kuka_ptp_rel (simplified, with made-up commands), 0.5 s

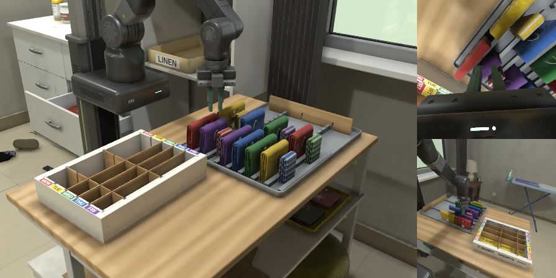R joints -4 42 92 0 46 46, 539 -37 138, 0 -1 -100, 67 74 -1, 18. Torso joints 471. Base. Camera 1324 -944 638, -59 66 -45, 74 67 1

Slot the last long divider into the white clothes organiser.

PTP_REL {A1 -13.51, A2 1.78, A3 -3.69, A4 -0.08, A5 1.95, A6 -3.60}
